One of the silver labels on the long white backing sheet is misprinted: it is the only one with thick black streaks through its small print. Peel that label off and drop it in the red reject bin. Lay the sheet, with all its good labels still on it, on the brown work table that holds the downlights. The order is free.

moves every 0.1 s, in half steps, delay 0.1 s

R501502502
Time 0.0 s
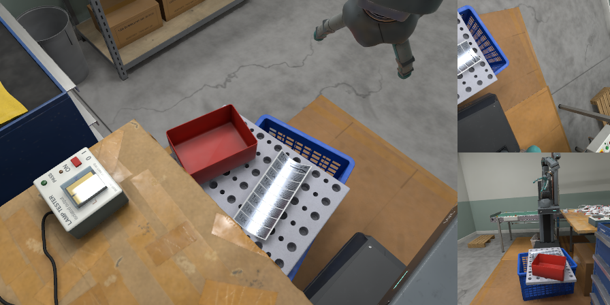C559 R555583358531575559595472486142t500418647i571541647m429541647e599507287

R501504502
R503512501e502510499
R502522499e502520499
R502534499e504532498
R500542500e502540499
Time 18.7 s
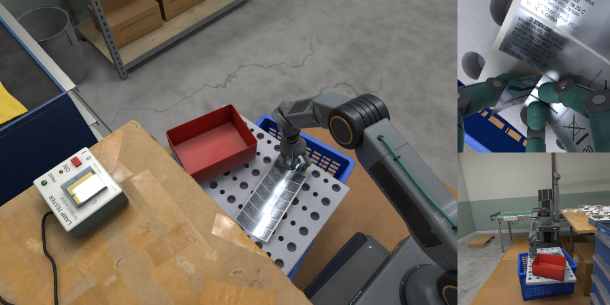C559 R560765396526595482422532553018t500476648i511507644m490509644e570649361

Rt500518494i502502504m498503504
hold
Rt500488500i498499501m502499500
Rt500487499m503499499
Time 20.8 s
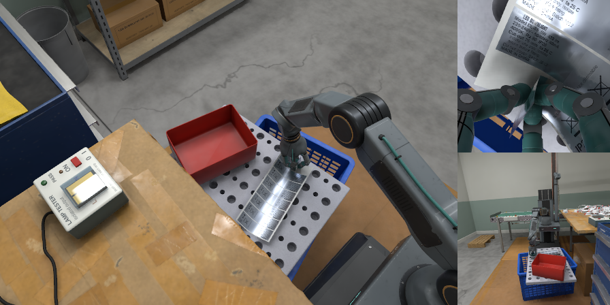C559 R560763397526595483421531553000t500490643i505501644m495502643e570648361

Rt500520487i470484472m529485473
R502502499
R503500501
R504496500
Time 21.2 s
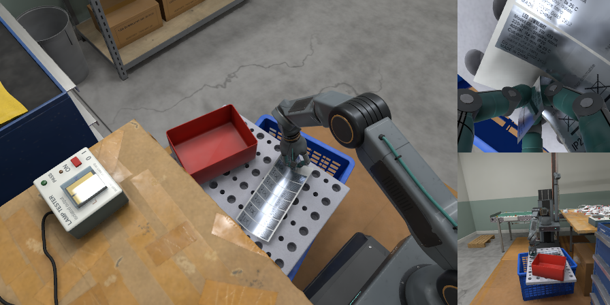C559 R560763397526595483421531553000t500490642i504501643m495501643e570648361

R504492503
R505486504t500521487
R506480508
R507472510
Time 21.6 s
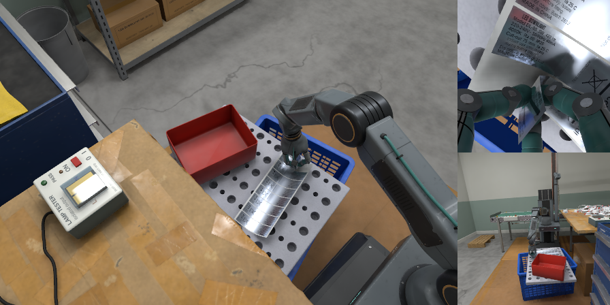C559 R560761397526595482421532553000t500490642i504501643m495501643e571647361

R508466512
R509462513
R509462513
R506474508
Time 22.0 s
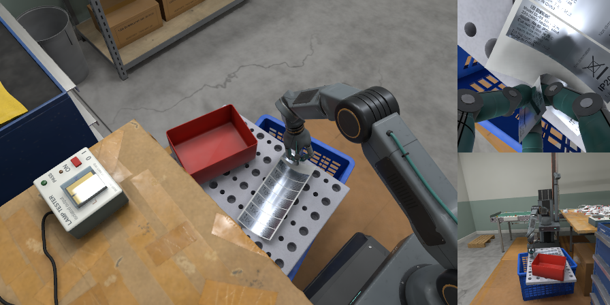C559 R562755400526595483421531553000t500491643i504501644m495501643e573643361

R504488503
hold
hold
hold
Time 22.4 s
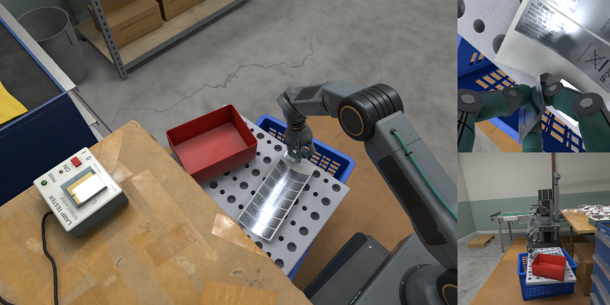C559 R562752400526595482421532553000t500491643i504501644m495501643e573641360

R498490501
R496474502
R491452505500502500500
R485436505503508501500
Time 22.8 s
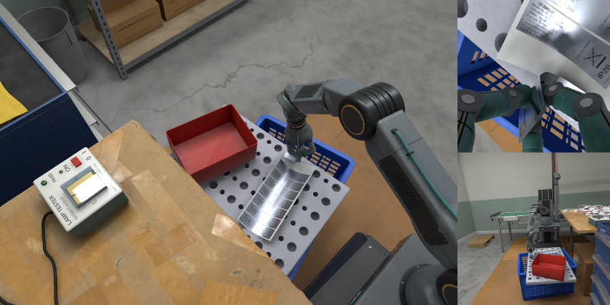C559 R562749401526595483421531553000t500491643i504501644m495501643e573639360

R471428510510518502500
R461428511516530501500
R446438514521544503500
R436448515525556505500
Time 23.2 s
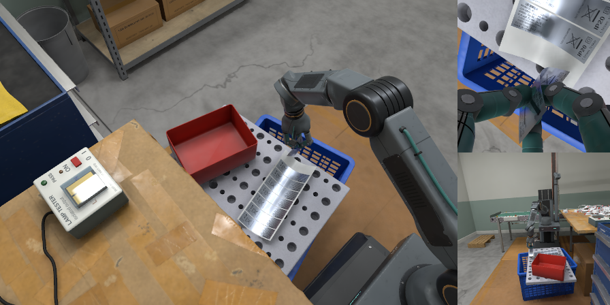C559 R556736403524596486429527565000t500491643i504501644m495501643e573631357

R430456513526562507500
R428456512527566509500
R425456511526568511500
R424456509525568514500
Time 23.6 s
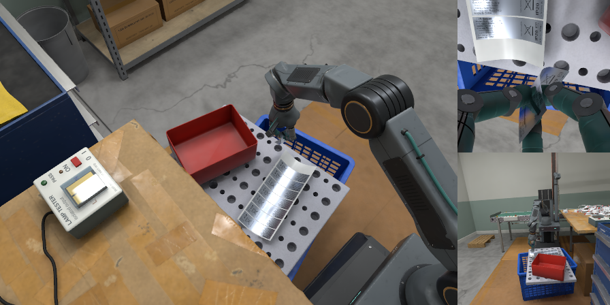C559 R543728406515599494460511591000t500491643i504501644m495501643e570627353

R423460508522568516500
R421468509518568518500
R417480513516568519500
R416492516514568520500
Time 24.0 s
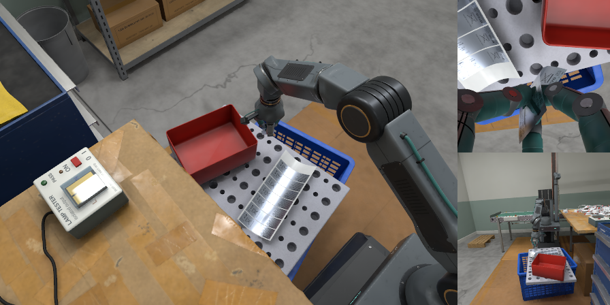C559 R528721408505600503502497600000t500491643i504501644m495501643e567624349

R412504516514568522500
R412512516510568524500
R410516512508568525500
R412518511506568526500
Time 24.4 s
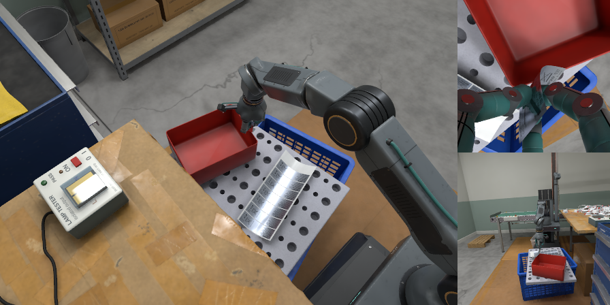C559 R512721411495599510544493589000t500491643i504501644m495501643e561629348

R411518507505566527500
R416520507503562528500
R426534504502554526500
R443552502499542521500
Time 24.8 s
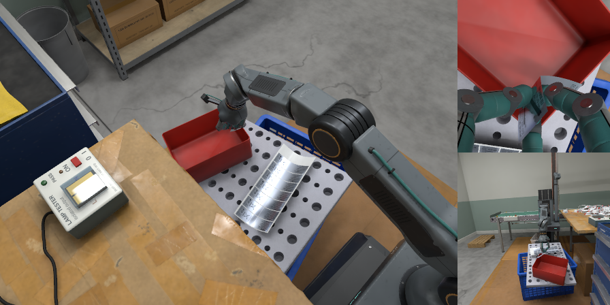C559 R495725412485597517577501564000t500491643i504501644m495501643e555638347

R462578501498528514500
R480596501500514509500
R496606500500506504500
R504602498501502502500
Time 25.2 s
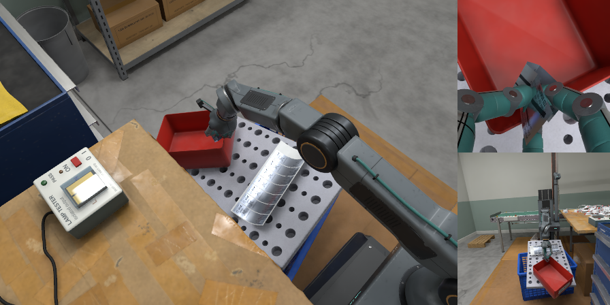C559 R488738413480596519586508550000t500491643i504501644m495502643e552650347

R507596496
R506584499m530485473
R503562501
R503548501m529485473
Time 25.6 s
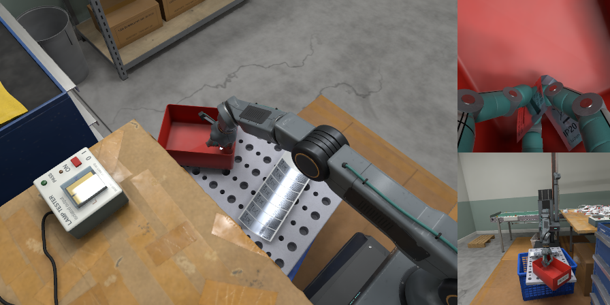C559 R489754412480596519586508550000t500491643i504501644m495501643e551662348

R503532501
R503522501
R502512499
hold
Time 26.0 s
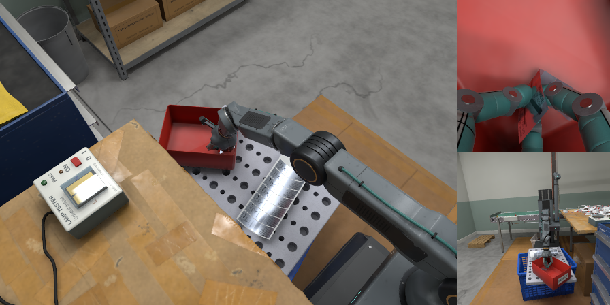C559 R488759413480596520586508550000t500491643i504501644m495501643e551668348

hold
hold
hold
hold
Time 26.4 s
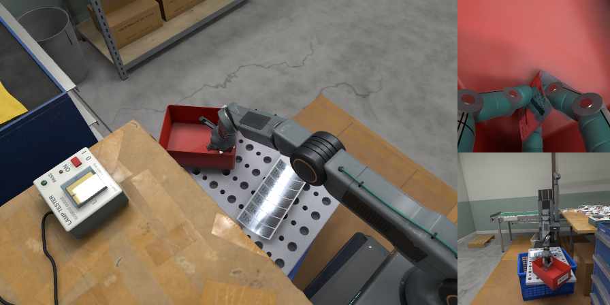C559 R488759413479596520586508550000t500491643i504501644m495501643e551668348

hold
hold
hold
hold
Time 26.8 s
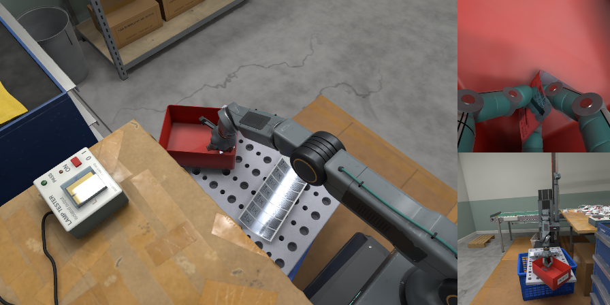C559 R488759413479596520586508550000t500491643i504501644m495501643e551668348

hold
hold
R504506500
R506504499500498500500
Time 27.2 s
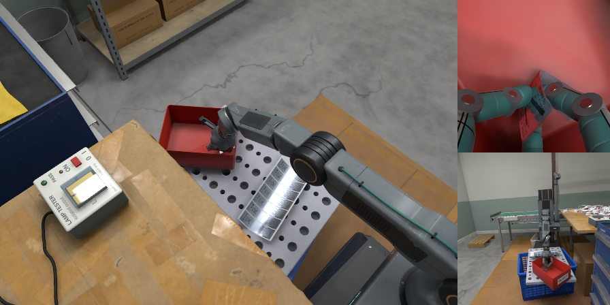C559 R488759413479596520586508550000t500491643i504501644m495501643e551668348

R510502497
R513502498500496500500
R517502498500494500500
R519502497500492500500
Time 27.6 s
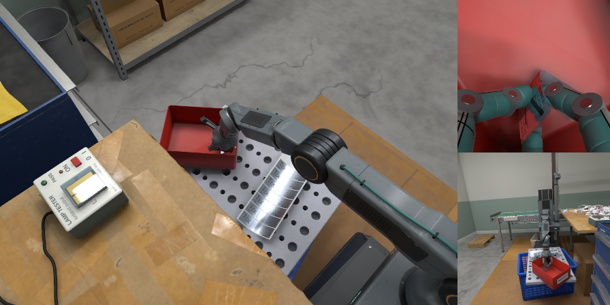C559 R490759412479596519585508551000t500491643i504501644m495501643e551666348

R522502495500492500500
R522502495500492500500
R522502495500492500500
R521502496500492500500
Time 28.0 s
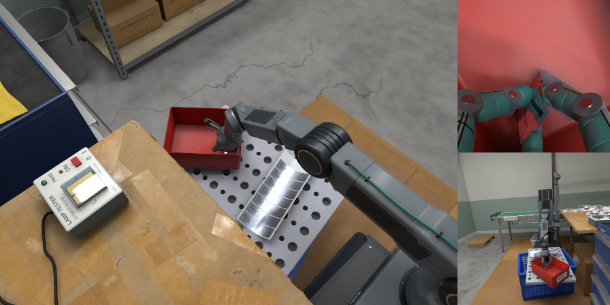C559 R493759412478596518583508555000t500491643i504501644m495501643e552661349

R519502497500494500500
R514502497500496500500
R510502497
hold
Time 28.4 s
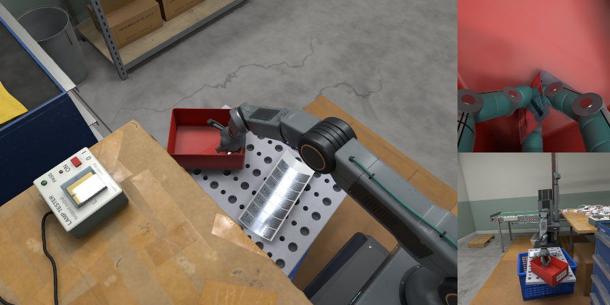C559 R496759411478596518581508558000t500491643i504501644m495501643e554657350

hold
hold
R500502500500498500500
hold
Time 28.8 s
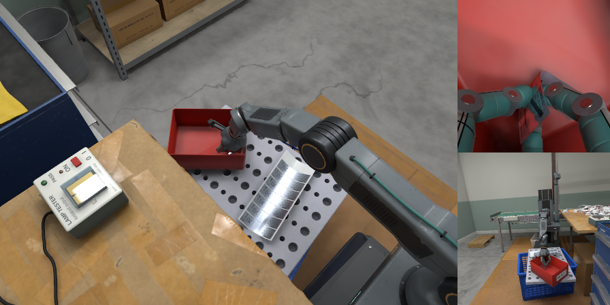C559 R496759411478596518581508558000t500491643i504501644m495501643e554657350

hold
hold
hold
R502502499
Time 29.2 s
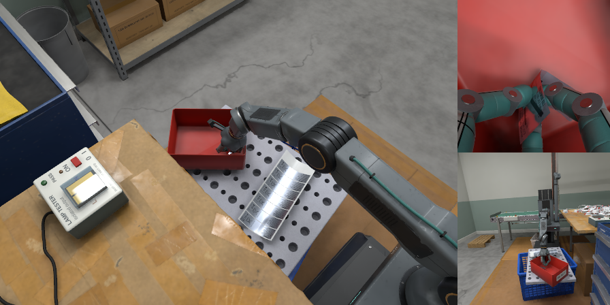C559 R496759411478596517580508559000t500491643i504501644m495501643e554657350

hold
hold
hold
hold
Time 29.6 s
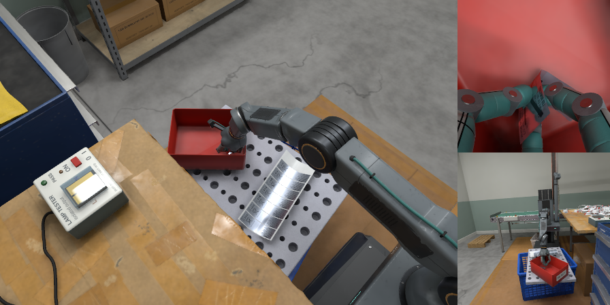C559 R496759411478596517580508559000t500491643i504501644m495501643e554657350

hold
hold
hold
hold
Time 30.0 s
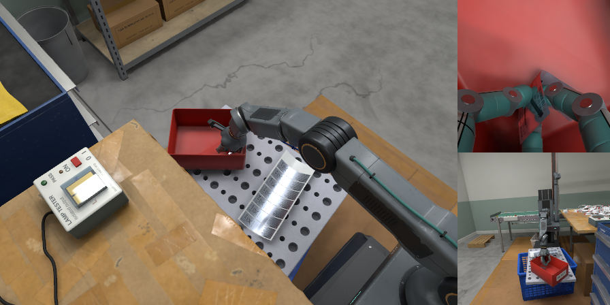C559 R496759411478596517580508559000t500491643i504501644m495501643e554657350

hold
hold
hold
hold
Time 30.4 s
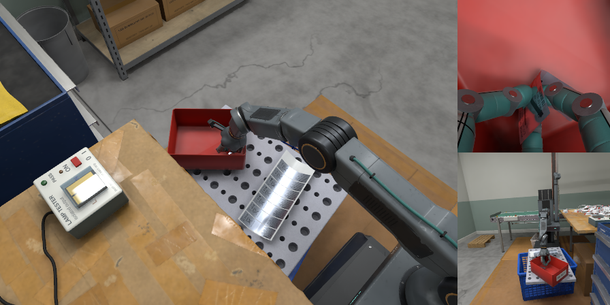C559 R496759411478596517580508559000t500491643i504501644m495501643e554657350

hold
hold
R504502503
R507502505
R512502510
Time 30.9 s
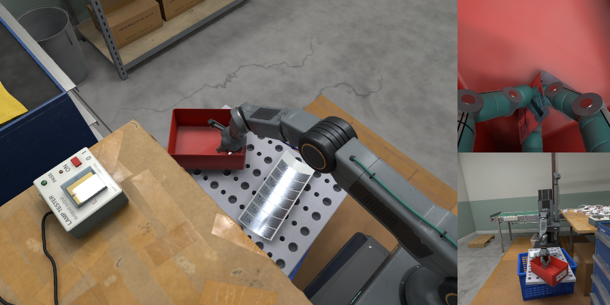C559 R496759411478596517580508559000t500491643i504501644m495501643e554657350

R515502512
R517502516
R518502518
R518502518
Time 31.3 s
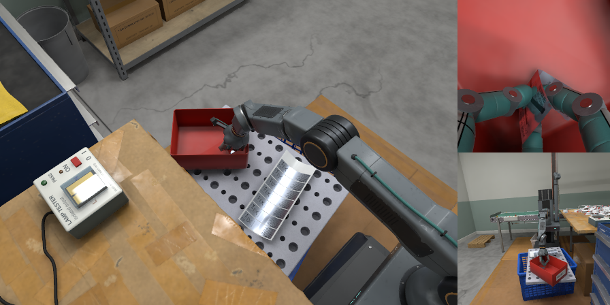C559 R499759413478596517580508559000t500491643i504501644m495501643e555657351

R515502517
R511502512
R509502509
R505498506
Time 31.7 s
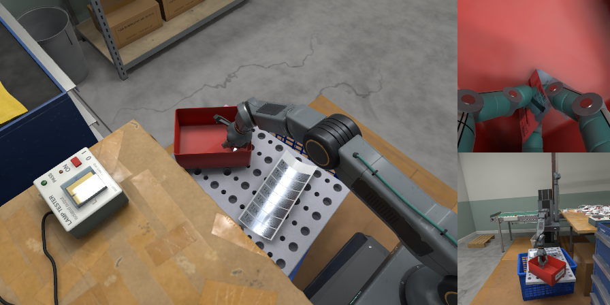C559 R501758416478596517580508559000t500491643i504501644m495501643e557658353

R502494504
R499492503
hold
hold
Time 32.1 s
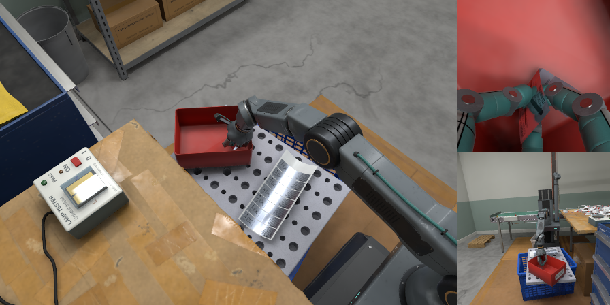C559 R502758417478596517580508559000t500491643i504501644m495501643e557657353

hold
hold
Rt500504496i486493490m513494492
Rt500488499i506504503m495505503
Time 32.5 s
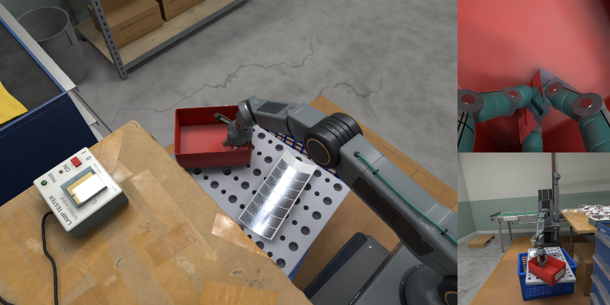C559 R502757417478596517580508559000t500491643i504501644m495501643e557657353

Rt500490497
Rt500490497
Rt500489496
Rt500486499m499501501
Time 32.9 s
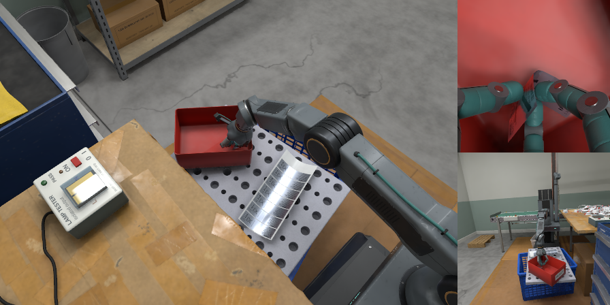C559 R501757417478596517580508559012t500480640i509505646m491505646e557657353

Rt500481501
Rt500474505i500501500
Rt500479506
Rt500493506
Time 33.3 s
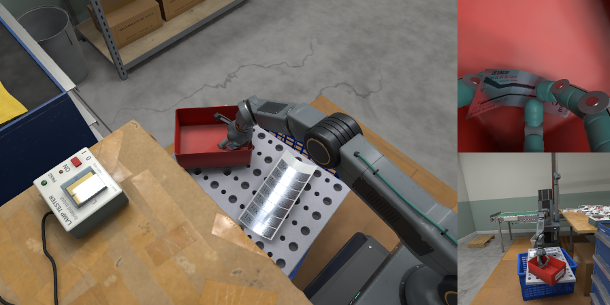C559 R501757417478596517580508559029t500455642i510505647m490506647e557657353

Rt500510502
Rt500515500
Rt500513498
hold
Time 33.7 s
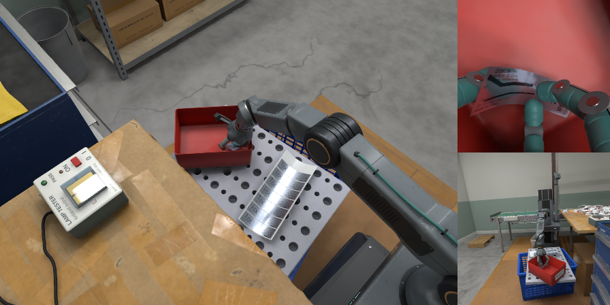C559 R501757417478596517580508559025t500461645i510506647m490506647e557657353

hold
hold
hold
hold
R499502498499500498500
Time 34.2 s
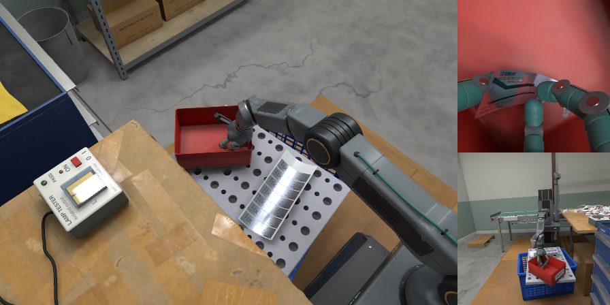C559 R501757417478596517580508559023t500465644i510506647m490506647e557657353

R497504499497500495500
R495504498496502493500
R494506496495502491500
R494506496495502489500t500501500
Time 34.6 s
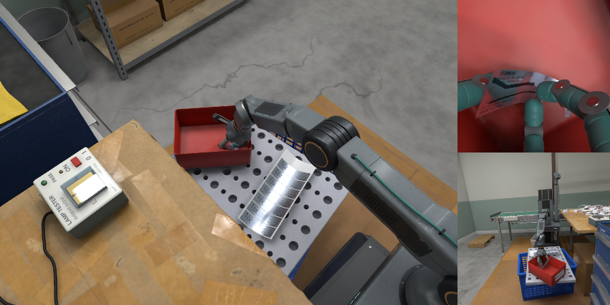C559 R501758416481597516581506558023t500465644i510506647m490506647e557660353

R494510496495502489500
R495510498497502490500
R499512498t500501500
R500512500t500502499
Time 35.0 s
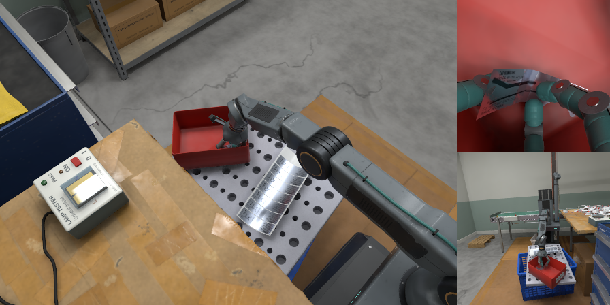C559 R500759416487598513582503557022t500466644i510506647m490506647e555669352

R502514499t500503499
R500514500t500503498
R500510500t500502499
R501510502t500500499
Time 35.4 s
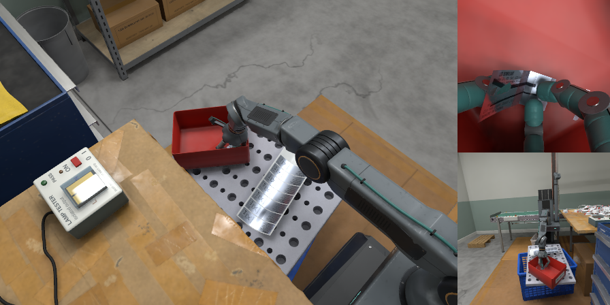C559 R500761416488598513582502557020t500468643i510506647m490506647e555672351

Rt500498501
R502508499t500497502
R500504500t500497502
R500504500t500497502
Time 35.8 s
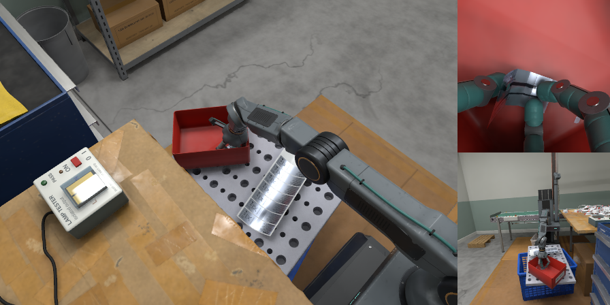C559 R500763416488598513582502557022t500467644i510506647m490506647e555674351

R500504500t500499501
R500504500
R500504500t500501499
R500504500
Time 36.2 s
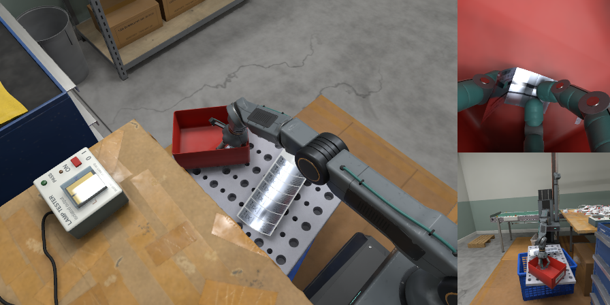C559 R500763416488598513582502557022t500465645i510506647m490506646e555674351

R500500500m498500501
hold
Rm497500501
Rm497500501
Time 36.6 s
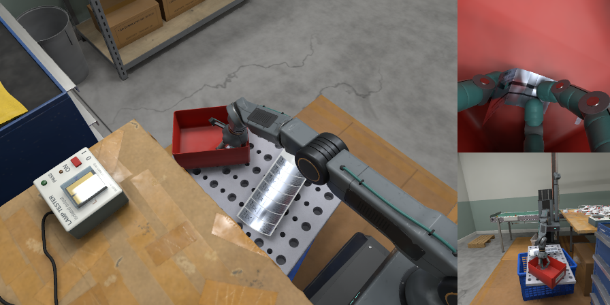C559 R500763416488598513582502557022t500466644i510506647m490506646e555674351

hold
Rm496501502
hold
Rt500480503
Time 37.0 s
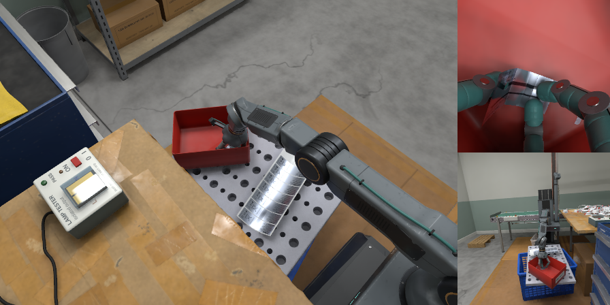C559 R500763416488598513582502557022t500466644i510506647m490506647e555674351

Rt500479502m497500501
Rt500483502
Rt500489501m498500501
Rt500493502
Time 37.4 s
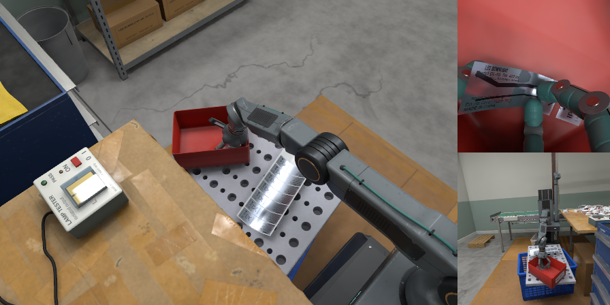C559 R500763416488598513582502557035t500446646i510506647m489506647e555674351

Rt500494501m499500500
Rt500493501m499501500
Rt500493501
Rt500493501
